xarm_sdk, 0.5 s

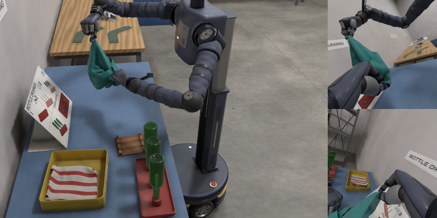R 572 -67 472, 12 41 -90, 67 64 38, 0, tips 14 37 126, 17 51 126, 7 45 63, -10 43 56, -22 41 51. L 459 -9 248, 5 -65 -76, -37 69 -62, 0, tips 14 -40 125, 17 -53 126, 6 -45 63, -10 -43 56, -22 -42 51. Base. Camera 781 1496 1163, -29 -76 -58, -94 34 2
right.set_servo_cartesian([571.6, -67.1, 472.0, 157.1, -11.3, 138.2])
right.set_gripper_position(0)
right.move_thumb(14.1, 37.4, 125.6)
right.move_index(16.6, 51.3, 125.6)
right.move_middle(6.6, 44.8, 62.8)
right.move_ring(-10.0, 42.7, 56.0)
right.move_little(-21.7, 41.4, 50.9)
left.set_servo_cartesian([459.1, -8.8, 247.5, -140.9, -11.8, -161.3])
left.set_gripper_position(0)
left.move_thumb(13.9, -40.2, 124.6)
left.move_index(16.5, -53.1, 126.1)
left.move_middle(6.1, -44.8, 62.7)
left.move_ring(-9.6, -42.7, 55.9)
left.move_little(-21.8, -41.7, 51.0)
base.move(0.0, 0.0, 0.0)

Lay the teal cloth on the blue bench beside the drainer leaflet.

right.set_servo_cartesian([569.6, -67.5, 473.7, 157.5, -11.3, 137.8])
right.move_thumb(18.2, 68.1, 112.4)
right.move_index(22.3, 24.4, 112.4)
right.move_middle(6.6, 44.3, 63.1)
right.move_ring(-10.1, 42.4, 56.0)
right.move_little(-21.3, 41.2, 51.0)
left.set_servo_cartesian([461.5, -8.8, 244.3, -141.0, -11.7, -161.1])
left.set_gripper_position(188)
left.move_thumb(15.4, -21.1, 124.3)
left.move_index(14.9, -71.9, 125.1)
left.move_middle(6.1, -43.6, 74.8)
left.move_ring(-9.5, -40.8, 62.6)
left.move_little(-20.9, -38.9, 59.1)
